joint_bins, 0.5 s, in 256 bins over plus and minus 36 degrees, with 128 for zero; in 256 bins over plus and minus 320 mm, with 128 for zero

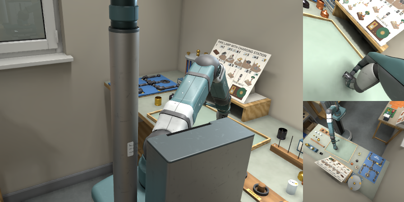R joints 59 55 78 10 8, 437 -590 29, 7 4 -100, 42 -91 -1, 6, tips 16 31 124, 16 61 125, 7 44 68. Torso joints 664. Base. Camera -507 371 743, 79 -45 -41, -49 -87 3

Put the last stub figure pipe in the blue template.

129 107 140 137 129 0 128 128 128 128 128 128 128 128 127 128 128 128 128
